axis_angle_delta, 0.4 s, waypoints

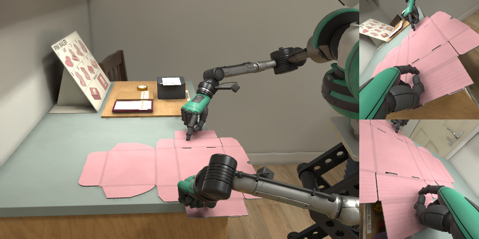R 500 -124 850, 6 13 -99, 46 88 14, 0, tips 33 78 95, 29 111 121, 5 40 64, -10 37 59, -22 37 54. L 434 324 848, 7 -14 -99, -38 91 -15, 0, tips 32 -78 94, 29 -114 119, 5 -40 64, -10 -38 59, -22 -37 55. Base. Camera 381 1004 1347, 14 -92 -36, -99 -16 1

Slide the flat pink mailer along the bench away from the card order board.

right position: -3.1 4.9 2.2; rotation: 0.22 -0.39 -0.90 6.4; thumb: 0.0 0.0 0.0; index: 0.1 -0.2 0.1; middle: 0.0 0.0 0.0; ring: 0.0 0.0 0.0; little: 0.1 0.0 0.0
left position: 0.5 1.2 3.7; rotation: -0.91 -0.31 -0.27 5.1; thumb: 0.0 0.1 0.0; index: 0.0 0.5 0.3; middle: 0.0 0.0 0.0; ring: 0.0 0.1 0.0; little: 0.0 0.0 0.0
base: 0.0 0.0 0.0
